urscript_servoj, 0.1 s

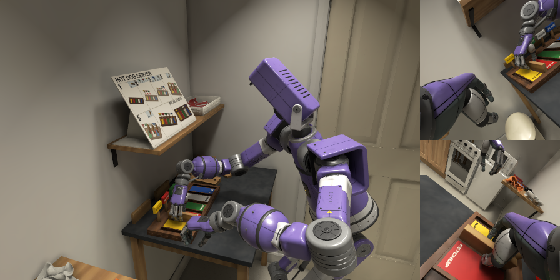R joints 64 27 -28 81 67 -78 -47, 555 -129 54, 0 2 -100, 36 93 2, 31, tips 15 24 125, 21 70 125, 4 70 126, -12 71 122. L joints 102 66 -95 124 36 -37 53, 505 147 142, 22 -13 -97, -84 48 -26, 25, tips 15 -27 124, 21 -67 125, 4 -67 126, -13 -67 122. Torso joints 425. Base. Camera 523 907 792, -9 -94 -34, -99 11 -2
servoj([1.1137, 0.4701, -0.4956, 1.4154, 1.1650, -1.3648, -0.8256]) # right
rq_move(172) # right
set_thumb([0.015, 0.024, 0.125]) # right
set_index([0.021, 0.070, 0.125]) # right
set_middle([0.004, 0.070, 0.126]) # right
set_ring([-0.012, 0.071, 0.122]) # right
servoj([1.7855, 1.1460, -1.6529, 2.1590, 0.6217, -0.6544, 0.9191]) # left
rq_move(189) # left
set_thumb([0.015, -0.027, 0.124]) # left
set_index([0.021, -0.067, 0.125]) # left
set_middle([0.004, -0.067, 0.126]) # left
set_ring([-0.013, -0.067, 0.122]) # left
set_torso([0.425])
set_base([0.000, 0.000, 0.0000])

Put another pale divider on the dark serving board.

servoj([1.1212, 0.4740, -0.4936, 1.4288, 1.1681, -1.3774, -0.8119]) # right
set_thumb([0.015, 0.023, 0.125]) # right
set_index([0.021, 0.071, 0.126]) # right
rq_move(188) # left
set_index([0.021, -0.066, 0.125]) # left
set_middle([0.004, -0.066, 0.125]) # left
